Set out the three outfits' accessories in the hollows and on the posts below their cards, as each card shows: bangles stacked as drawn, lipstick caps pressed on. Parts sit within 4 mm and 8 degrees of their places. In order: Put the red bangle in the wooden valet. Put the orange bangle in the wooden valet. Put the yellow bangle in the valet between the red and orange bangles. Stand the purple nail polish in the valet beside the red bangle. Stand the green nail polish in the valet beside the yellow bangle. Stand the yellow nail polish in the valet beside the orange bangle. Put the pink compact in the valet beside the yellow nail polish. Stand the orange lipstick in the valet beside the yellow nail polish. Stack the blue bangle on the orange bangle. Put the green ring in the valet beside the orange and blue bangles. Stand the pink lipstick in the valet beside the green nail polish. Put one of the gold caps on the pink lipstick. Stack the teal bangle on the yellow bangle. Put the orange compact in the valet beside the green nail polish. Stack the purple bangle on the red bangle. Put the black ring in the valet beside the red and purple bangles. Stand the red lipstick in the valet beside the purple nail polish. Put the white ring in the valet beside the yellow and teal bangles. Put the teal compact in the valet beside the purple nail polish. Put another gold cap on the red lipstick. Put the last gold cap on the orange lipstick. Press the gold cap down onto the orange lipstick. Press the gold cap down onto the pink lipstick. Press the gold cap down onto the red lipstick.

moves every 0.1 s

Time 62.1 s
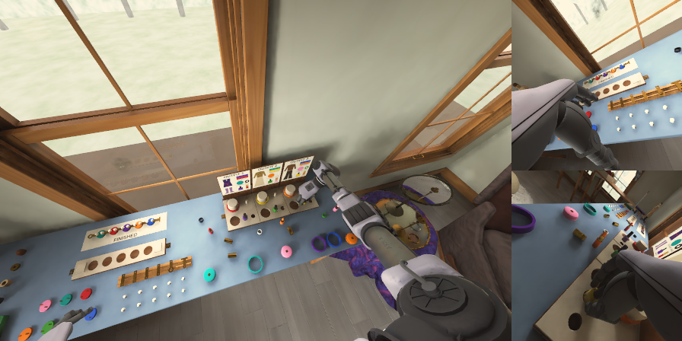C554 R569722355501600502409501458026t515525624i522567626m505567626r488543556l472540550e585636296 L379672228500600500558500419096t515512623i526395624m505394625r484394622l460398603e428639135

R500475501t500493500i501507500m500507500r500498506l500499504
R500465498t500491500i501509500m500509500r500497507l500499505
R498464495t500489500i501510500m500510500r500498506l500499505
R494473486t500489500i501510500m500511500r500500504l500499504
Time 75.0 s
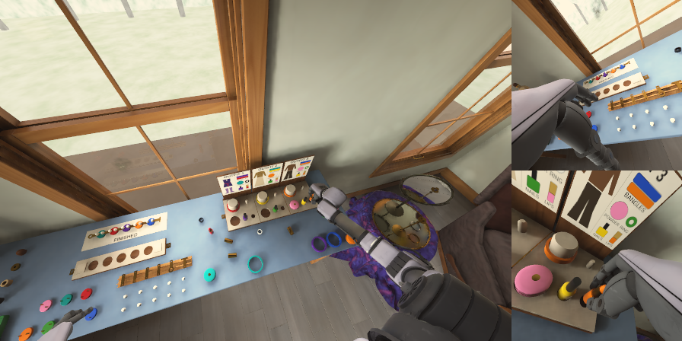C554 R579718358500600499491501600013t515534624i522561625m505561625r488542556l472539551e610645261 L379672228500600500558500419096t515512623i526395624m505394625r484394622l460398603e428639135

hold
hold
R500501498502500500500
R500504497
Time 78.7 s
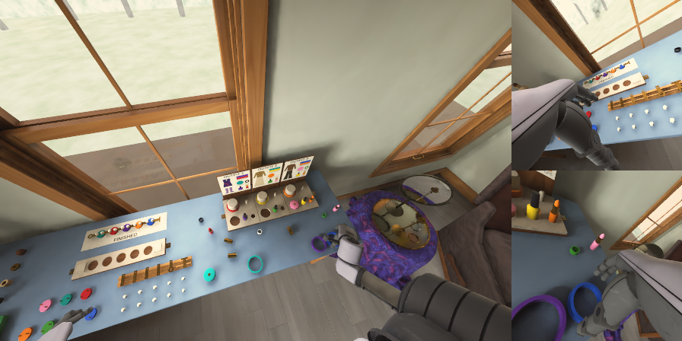C554 R598721305500600500557500582082t514498625i525596626m505596625r489540566l473538559e622635223 L379672228500600500558500419096t515512623i526395624m505394625r484394622l460398603e428639135

hold
hold
R500510500
R501518499i500499500m500498500
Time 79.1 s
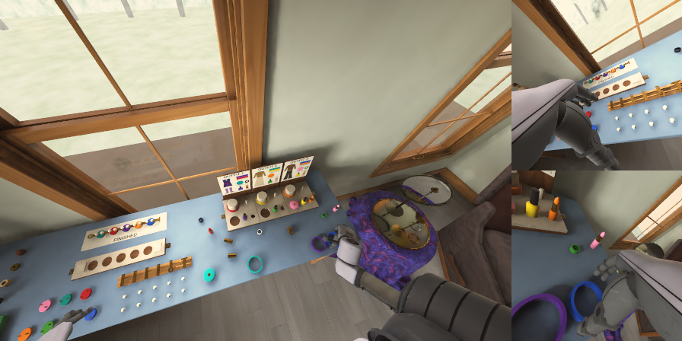C554 R599724305500600500557500582082t514498625i525596626m505596625r489540566l473538559e622636222 L379672228500600500558500419096t515512623i526395624m505394625r484394622l460398603e428639135

R500518499t501503500i500496500m500495500
R500510500i500496500m500495500
R500504500t500503500i500496500m500495500
Rt500503500i500496500m500495500
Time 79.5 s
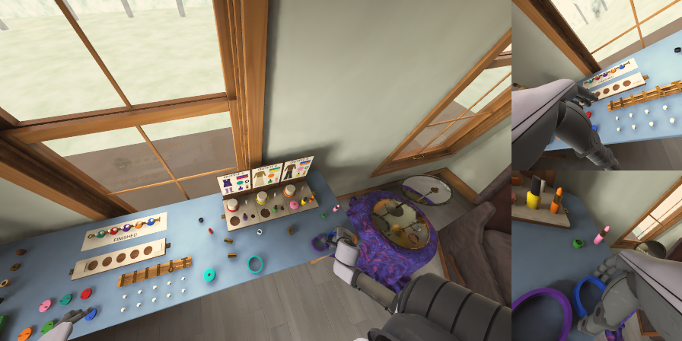C554 R598728305500600500557500582074t515502625i524591626m505590625r489540566l473538559e618639222 L379672228500600500558500419096t515512623i526395624m505394625r484394622l460398603e428639135

R500501500t500503500i500496500m500495500
Rt500503500i500496500m500495500
Rt500503500i500495500m500495500
Rt500498500i500495500m500501500
Ri500495500m500501500
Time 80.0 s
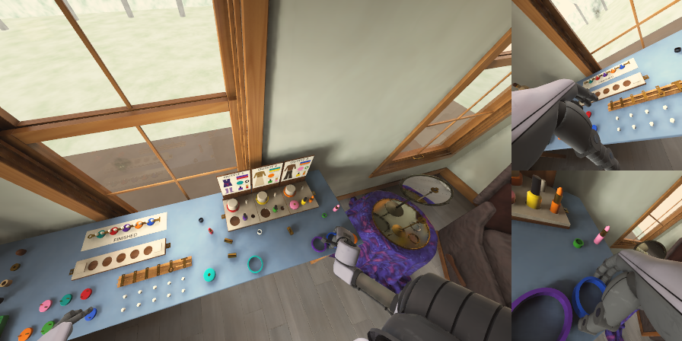C554 R598728305500600500557500582067t515503625i524585625m505585625r489540566l473538559e618639222 L379672228500600500558500419096t515512623i526395624m505394625r484394622l460398603e428639135

Rt500504500i500499500m500498500
Rt500511500i500499500m500495499r500500498l500500499
Rt501515500i500497500m500493499r500500497l500500497
Rt501512500i500495500m500494499r500500497
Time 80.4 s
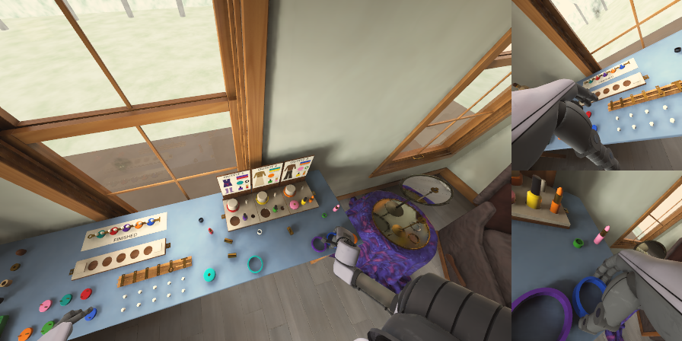C554 R598728305500600500557500582066t515504625i524585625m505585625r489540565l473538559e618639222 L379672228500600500558500419096t515512623i526395624m505394625r484394622l460398603e428639135

Rt501512500i500494500m500493499r500500497l500500498
Rr500500497l500500498
R499498501t500512500r500500497l500500498
R497489505500501500500
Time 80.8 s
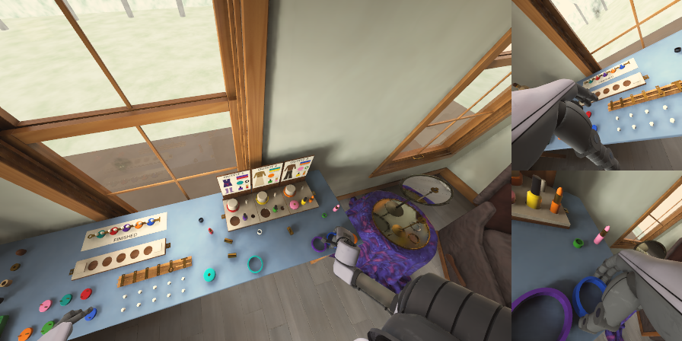C554 R598728305500600500557500582065t515504625i524585626m505585625r489540560l473538555e618639222 L379672228500600500558500419096t515512623i526395624m505394625r484394622l460398603e428639135

R493479511r500501497l500501498
R484473523500502500500
R476473534500504500500
R470475541500504500500t501512500r500501498l500501498
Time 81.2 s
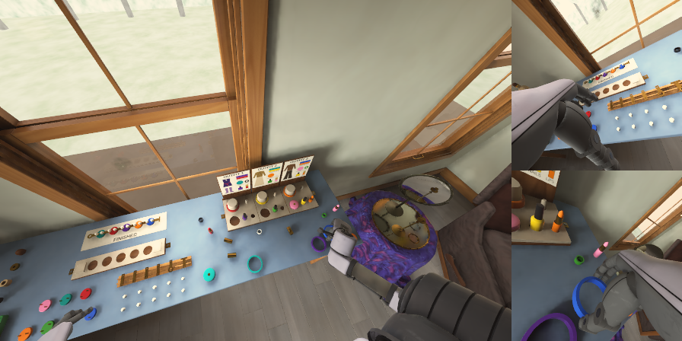C554 R592718314500600500560500580065t515505625i524585626m505585625r488541558l473539553e618641228 L379672228500600500558500419096t515512623i526395624m505394625r484394622l460398603e428639135

R470480543499504500500
R470483543499505500500
R469485544500505500500
R468487544500505500500
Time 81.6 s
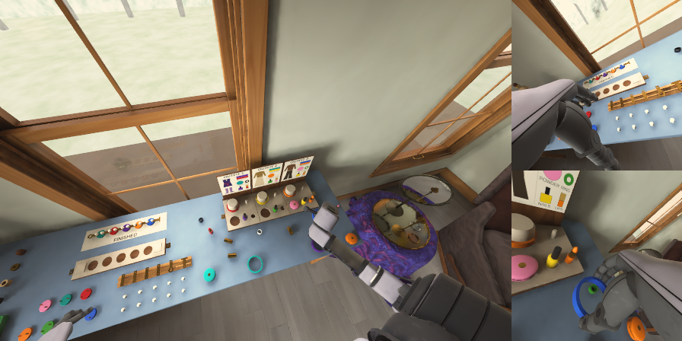C554 R580710332500600499565501576065t515505625i524585626m505585625r488542556l472540551e605651242 L379672228500600500558500419096t515512623i526395624m505394625r484394622l460398603e428639135

R468488544500505499500
R468488545501505499500
R467489546501505500500
R468492544500505500500
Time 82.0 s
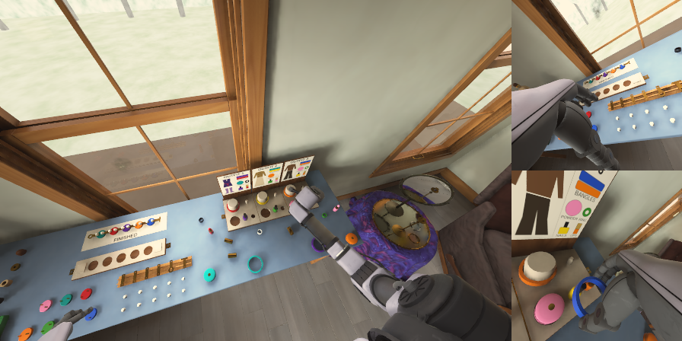C554 R567706351500600500571500571065t515505625i524585626m505585625r488542556l472540551e585657259 L379672228500600500558500419096t515512623i526395624m505394625r484394622l460398603e428639135

R469495545500504500500
R470500543500504500500
R474507537501503500500
R480515527501502500500
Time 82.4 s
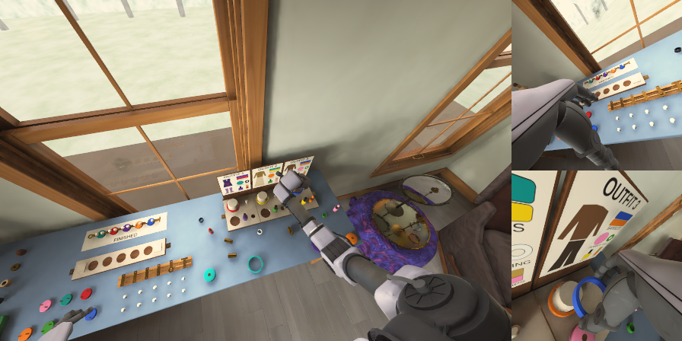C554 R555706368500600499575501567065t515505625i524585626m505585625r488542556l472540551e565654275 L379672228500600500558500419096t515512623i526395624m505394625r484394622l460398603e428639135

R488520515
R495515506501501500500
R500506501
hold
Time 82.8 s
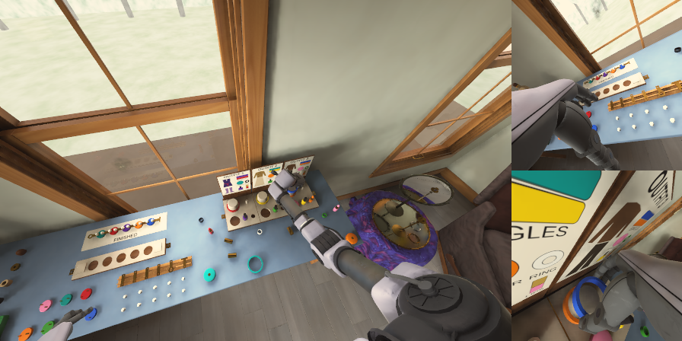C554 R551711373500600500575500566065t515505625i524585626m505585625r488542556l472540551e559652279 L379672228500600500558500419096t515512623i526395624m505394625r484394622l460398603e428639135

hold
R501502501
R501506501
R501515501
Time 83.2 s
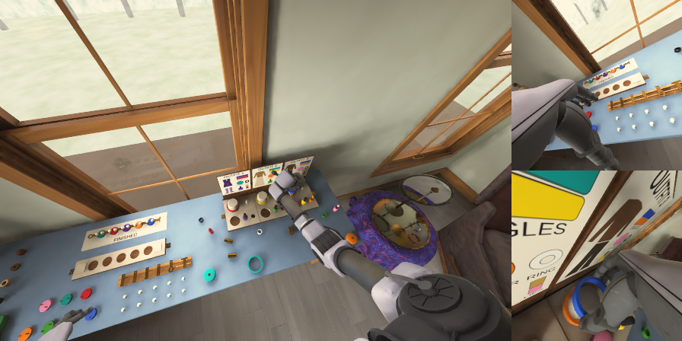C554 R552712373500600500575500566065t515505625i524585626m505585625r488542556l472540551e559652279 L379672228500600500558500419096t515512623i526395624m505394625r484394622l460398603e428639135

R500523500
R500520500
R500512500
R500505500
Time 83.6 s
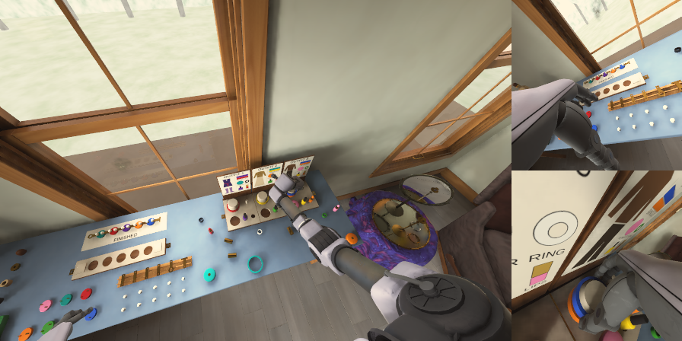C554 R552720373500600500575500566065t515505625i524585626m505585625r488542556l472540551e557651280 L379672228500600500558500419096t515512623i526395624m505394625r484394622l460398603e428639135

hold
Rt502512500r500501500l500501499
hold
Rt501509500i500496500m500495500
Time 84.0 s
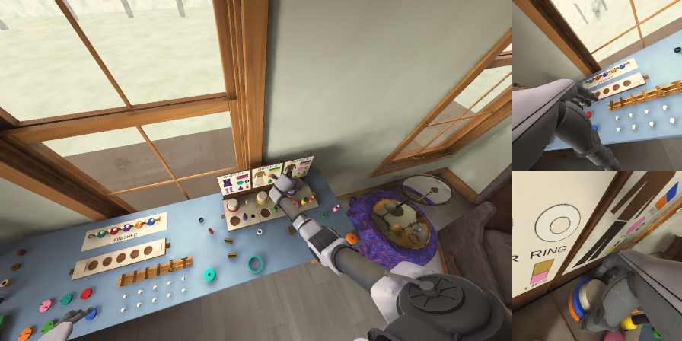C554 R552720373500600500575500566065t516504625i524585626m505585625r488542556l472540551e557651280 L379672228500600500558500419096t515512623i526395624m505394625r484394622l460398603e428639135

Rt500503500i500498500m500498500l500499501
R500501500t499500500i500501500m500501500r500499500
Rt499500500
R500500500t499500500i500501500m500501500
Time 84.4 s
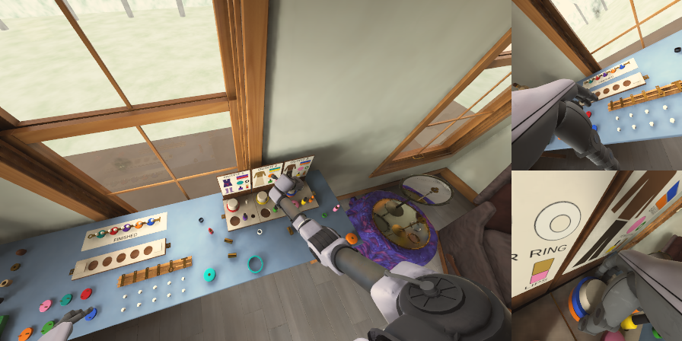C554 R552720373500600500575500566068t515503624i524586625m505586625r488542556l472539551e557651280 L379672228500600500558500419096t515512623i526395624m505394625r484394622l460398603e428639135

R500499500t500499500i500501500m500501500
R501496499499500500500t500497500i500503500m500503500
R503488498t500494500i501508500m500508500r500499503l500499502
R508481494t500502500i500498500m500498500r500498510l501498508
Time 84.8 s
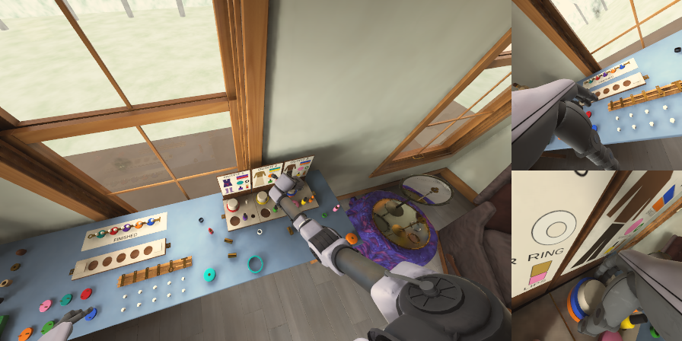C554 R552719373500600499575501566073t515501624i524588626m505589625r488542556l472539552e558652280 L379672228500600500558500419096t515512623i526395624m505394625r484394622l460398603e428639135

R519477485500499500500t500508500i499492500m500492500
R529477477t500512500i499489500m500488500
R536481470500498500500t500511500i499490500m500489500
R538486469t500511500i499490500m500490500
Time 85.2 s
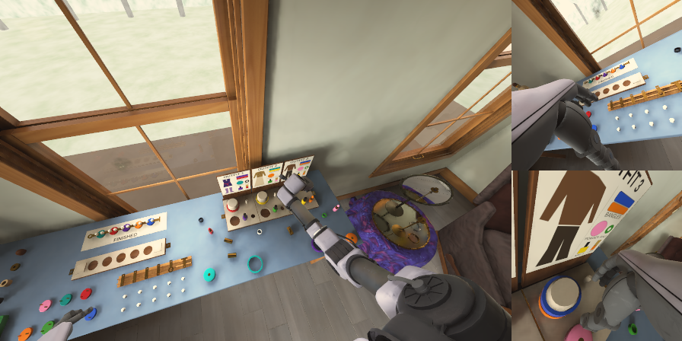C554 R562709364500600500574500567054t515510624i523580626m505579626r489540566l473537559e573655270 L379672228500600500558500419096t515512623i526395624m505394625r484394622l460398603e428639135

R541490467500498500500t500511500i500495500m500495500
R541493467t500504500m500499500
R541496467499498500500t500502499i500496499m500496499
R539501468499498500500t500499500i500498500m500498500
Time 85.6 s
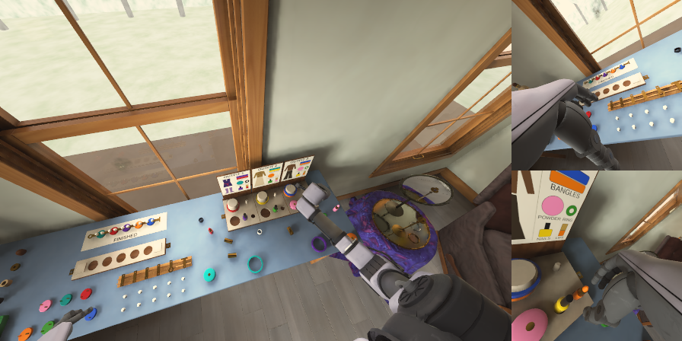C554 R579706350500600500573500569040t515519624i523573625m505574625r489540566l473537559e597652259 L379672228500600500558500419096t515512623i526395624m505394625r484394622l460398603e428639135

R535507472t500503500
R530513476500499500500i500499500m500499500
R523520481500499500500t500501500i500499500m500499500
R518526485t500501500
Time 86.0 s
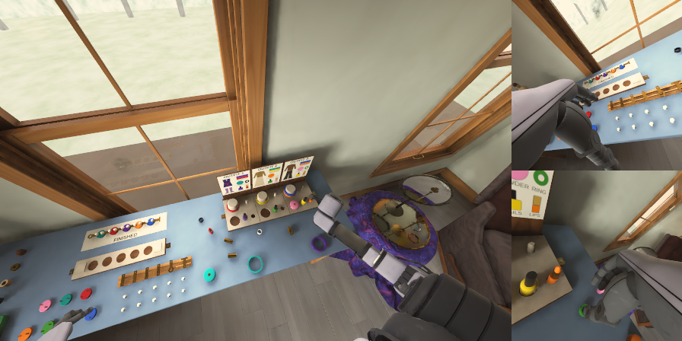C554 R592711340500600500571500570036t515521624i523571625m505571625r489540566l473537559e612645251 L379672228500600500558500419096t515512623i526395624m505394625r484394622l460398603e428639135

R511529490500499500500t500501500
R506528494m500501500
R502517498
R501507500i500501500
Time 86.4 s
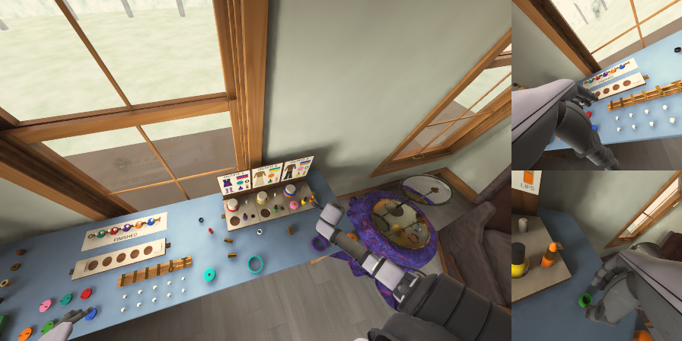C554 R595721337500600500571500571035t515521624i523571626m505572625r489540566l473537559e610648247 L379672228500600500558500419096t515512623i526395624m505394625r484394622l460398603e428639135

hold
hold
R500510500
R500519500t500502500i500498500m500498500
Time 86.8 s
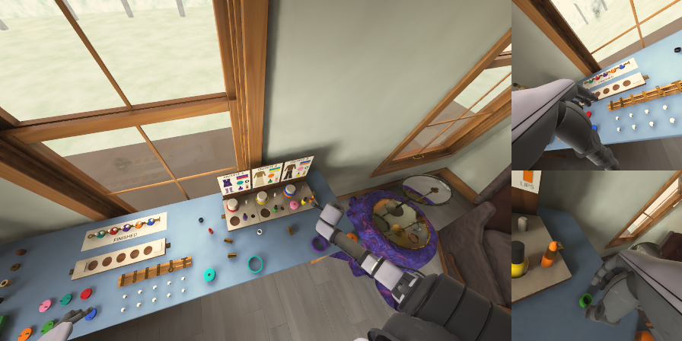C554 R595723337500600500571500571036t515521624i523572626m505572625r489540566l473537559e608648247 L379672228500600500558500419096t515512623i526395624m505394625r484394622l460398603e428639135

R500519499t500505500i499494500m500495500
R500511500m500495500
R501504500t500504500i499494500m500495500
Rt500504500i499494500m500495500
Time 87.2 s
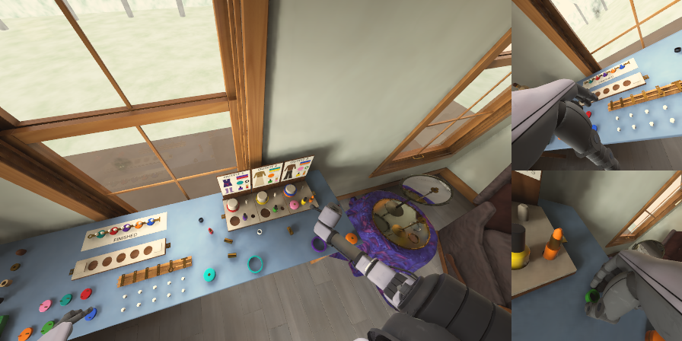C554 R595728337500600500571500571025t515526624i522566626m505567625r489540566l473537559e605650247 L379672228500600500558500419096t515512623i526395624m505394625r484394622l460398603e428639135

Rt500504500i499494500m500495500
Rt500504500i499494500m500495500
Rt500499500i500499499m500495500
Rt500502500i500497499m500499500
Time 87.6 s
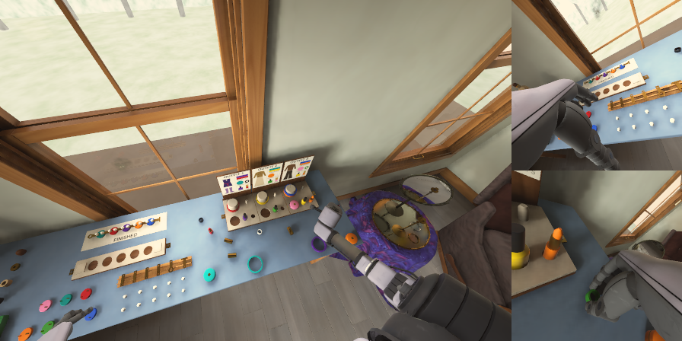C554 R595728337500600500571500571019t515527625i522561626m505561626r489540566l473537559e605650247 L379672228500600500558500419096t515512623i526395624m505394625r484394622l460398603e428639135

Rt501508498i500495499m500499499r500500499l500500499
Rt501513497i499494499m500497498r500500497l500500497
Rt501510497m500497498
Rr500500497l500500497
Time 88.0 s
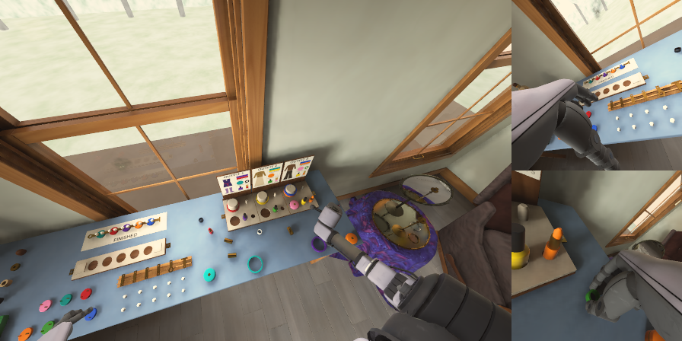C554 R595728337500600500571500571017t515529624i522561626m505561625r489540564l473537557e605650247 L379672228500600500558500419096t515512623i526395624m505394625r484394622l460398603e428639135

R500498500t501509498r500500497l500500498
R499487501l500500498
R498475504m500496499r500500497l500500498
R495465510500499500500i499494498l500501498
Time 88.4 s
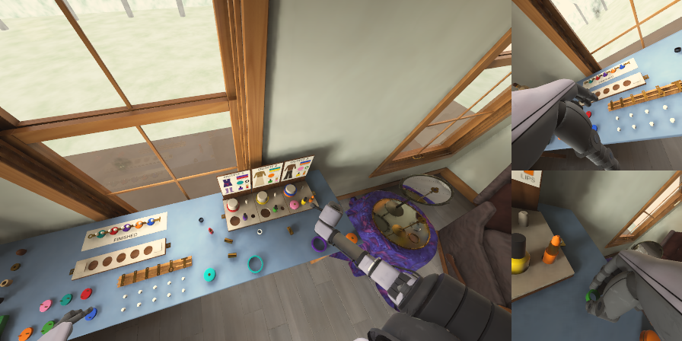C554 R595723337500600500571500571017t515529624i522561626m505561625r489540560l473537554e608648248 L379672228500600500558500419096t515512623i526395624m505394625r484394622l460398603e428639135

R491461516t501510498r500501497l500501498
R485463524500498500500l500501498
R480470532t501512497i499493498m500496498
R476480538499498500500r500501499l500501499
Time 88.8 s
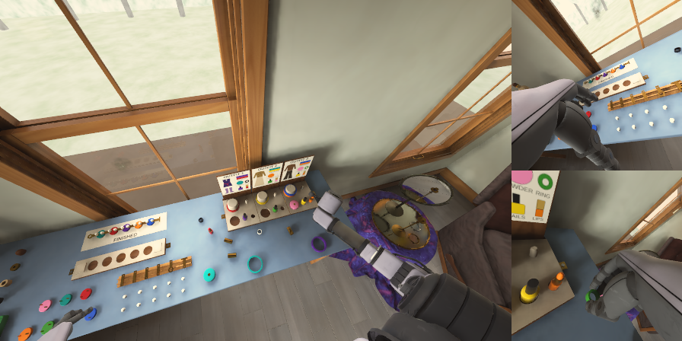C554 R589709347500600500569500572017t515529625i522561626m505561625r488541557l473539552e609646255 L379672228500600500558500419096t515512623i526395624m505394625r484394622l460398603e428639135

R473487543499498499500
R471494546500498499500r500501499l500501499
R470500547501498500500r500501499
R472507544501498500500
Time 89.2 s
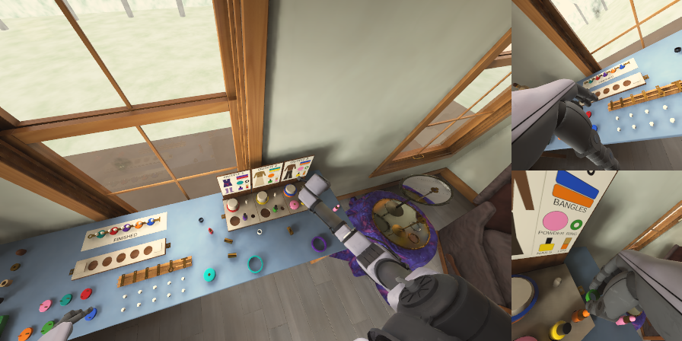C554 R578705365500600500567500574017t515529624i522561626m505561625r488542556l472540551e591651270 L379672228500600500558500419096t515512623i526395624m505394625r484394622l460398603e428639135

R477515538500498500500
R484523525
R491526514
R496519505
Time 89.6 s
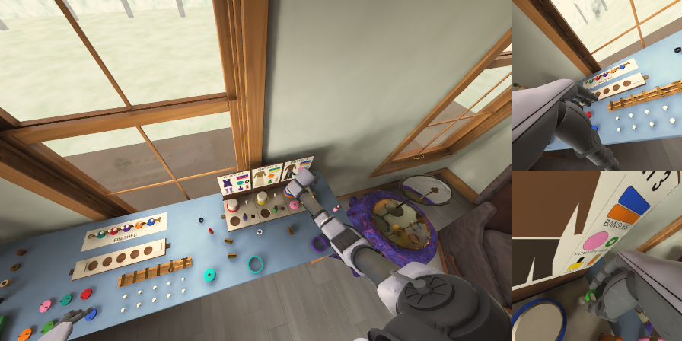C554 R571713377500600499566501575017t515529624i522561626m505561625r488543556l472540551e574651280 L379672228500600500558500419096t515512623i526395624m505394625r484394622l460398603e428639135

hold
hold
hold
R501514500501500500500
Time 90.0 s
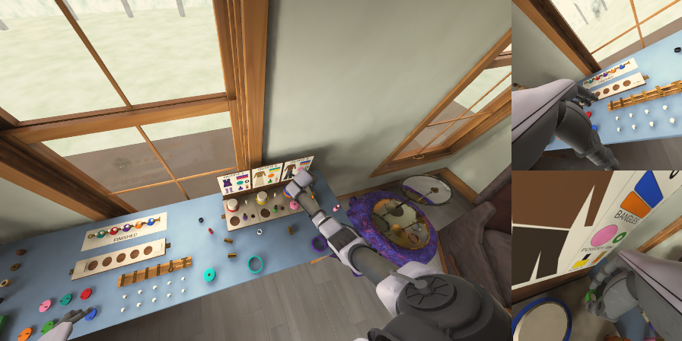C554 R570715378500600499566500575017t515529624i522561626m505561625r488543556l472540551e573651281 L379672228500600500558500419096t515512623i526395624m505394625r484394622l460398603e428639135

R501526500
R500525499
R500514500
hold
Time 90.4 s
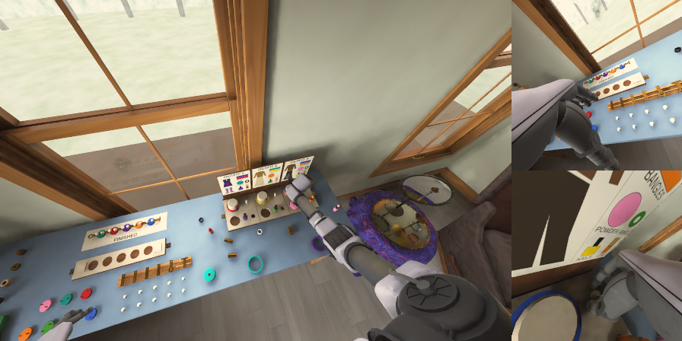C554 R570724378500600500566500575017t515529624i522561626m505561625r488543556l472540551e569650282 L379672228500600500558500419096t515512623i526395624m505394625r484394622l460398603e428639135

hold
hold
hold
R500501500t501506499i500496499m500498500
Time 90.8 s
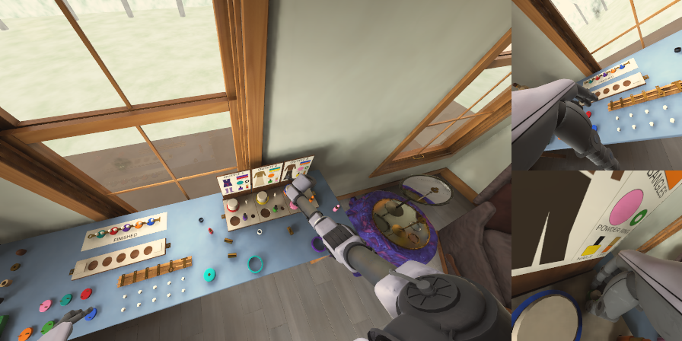C554 R571724378500600500566500575017t515529624i522561626m505561625r488543556l472540551e569650282 L379672228500600500558500419096t515512623i526395624m505394625r484394622l460398603e428639135

Rt500501500i500499500m500499500
Rt500499500i500501500m500501500
hold
R500500500t500499500i500501500m500501500
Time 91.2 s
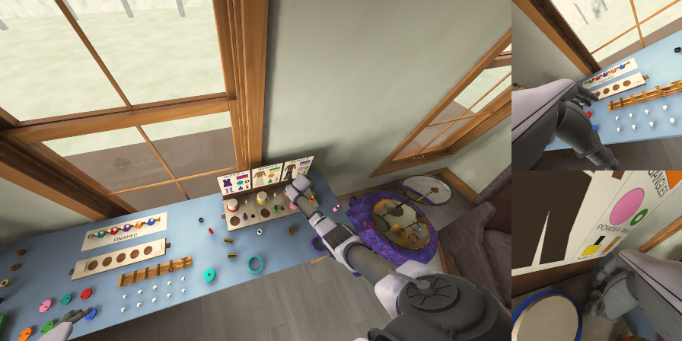C554 R571724378500600500566500575020t514527625i522562626m505563625r488543556l472540551e569650282 L379672228500600500558500419096t515512623i526395624m505394625r484394622l460398603e428639135

R500497500i500501500m500502500
R502487499t500495500i501506500m500505500
R505478496500499500500t500500499i500502500m500501500r500499503l500499502
R512473491t500498500i500505500m500503500r500499505l500499504
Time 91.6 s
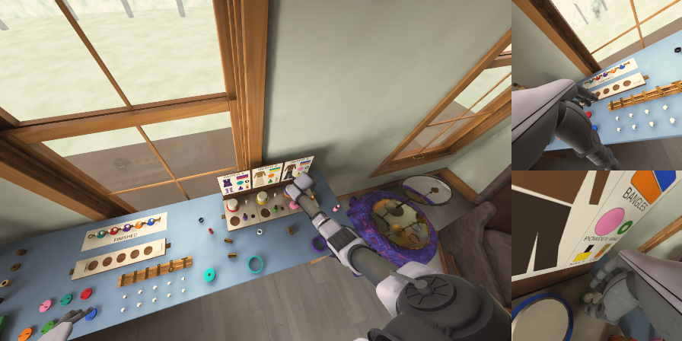C554 R572718377500600501565500576026t514525624i522566626m505566625r488542557l472539552e573651280 L379672228500600500558500419096t515512623i526395624m505394625r484394622l460398603e428639135

R518473486500498500500t501498500i500504499m500504500r500498506l500498506
R526477480500498500500t500498500r500499506l500499505
R532483476500497500500r500499505l500499504
R538489471499497500500
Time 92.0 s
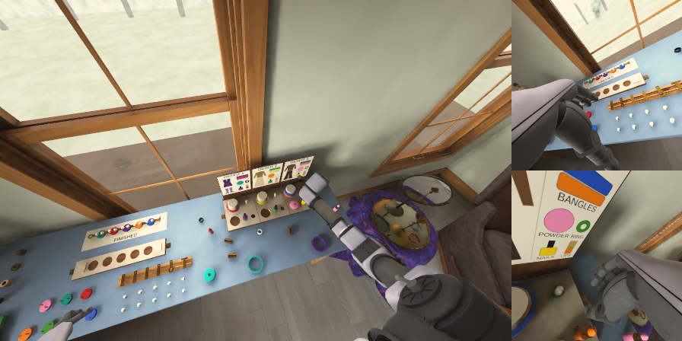C554 R583709368500600501563499578031t515523624i523570625m505570625r489540565l473538558e590651272 L379672228500600500558500419096t515512623i526395624m505394625r484394622l460398603e428639135

R542492468499497500500t500501500l500500502
R543496467500497500500r500500501
R543498467500497500500
R541501468499497500500
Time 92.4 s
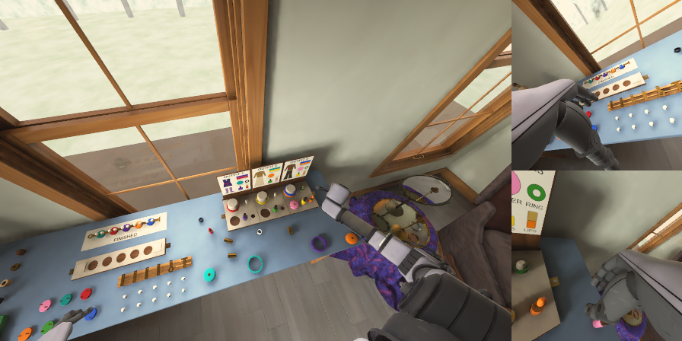C554 R599708356501600501560499580031t515524624i523570625m505570625r489540566l473538560e616640262 L379672228500600500558500419096t515512623i526395624m505394625r484394622l460398603e428639135

R537502472499497501500
R530505477
R521506484500499500500
R510505492
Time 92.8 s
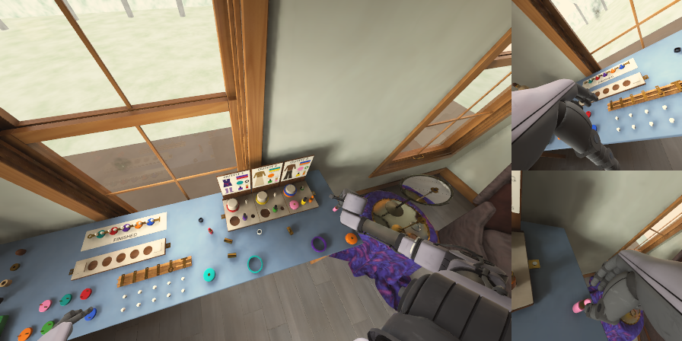C554 R612710345500600500557500582031t515524624i523570625m505570625r489540566l473538560e630626258 L379672228500600500558500419096t515512623i526395624m505394625r484394622l460398603e428639135

R504502497
hold
hold
R500512500
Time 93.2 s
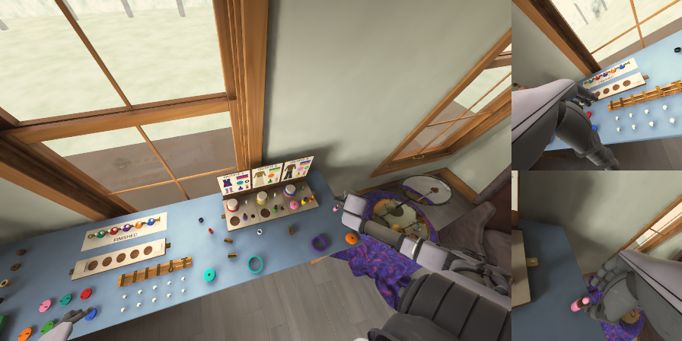C554 R612710345500600500557499582031t515524624i523570625m505570625r489540566l473538560e630626257 L379672228500600500558500419096t515512623i526395624m505394625r484394622l460398603e428639135

R500523500
R499531499
R499529499t500502500i500499500m500498500
R500522500500500500500t500505500i500495500m500495500
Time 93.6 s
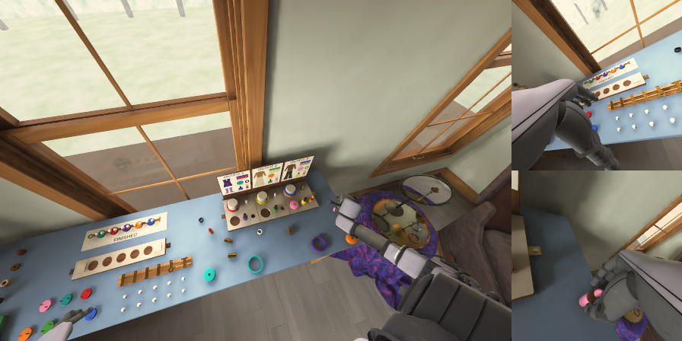C554 R612722345500600500557500582029t515525624i522569625m505569625r489540566l473538560e622636254 L379672228500600500558500419096t515512623i526395624m505394625r484394622l460398603e428639135

R500513500t500505500m500495500
R500505500t500505500i500495500m500495500
Rt500504500i500495500m500495500
Rt500504500i500495500m500495500
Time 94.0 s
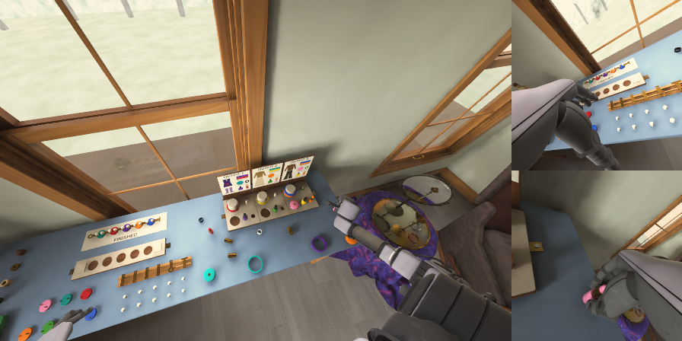C554 R612724345500600500557500582017t515531624i522564625m505563626r489540566l473538560e619639254 L379672228500600500558500419096t515512623i526395624m505394625r484394622l460398603e428639135

Rt500504500i500495500m500494500
Rt500501500i500499500m500499500
Rt501506498i500498499m500498498r500500499l500500499
Rt501511496i500496498m500497497r500500497l500500497
Rt501512496i500495498m500495497
